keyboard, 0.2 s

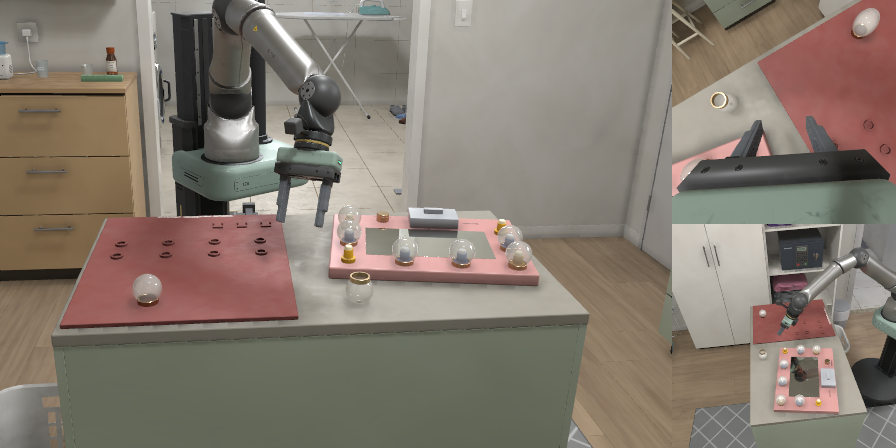R -52 451 1219, -13 89 -44, -95 2 31, 62. Base. Camera 563, 1 35 94, 100 -3 0

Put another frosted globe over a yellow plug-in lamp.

> a39 r2 s32 k1 e1
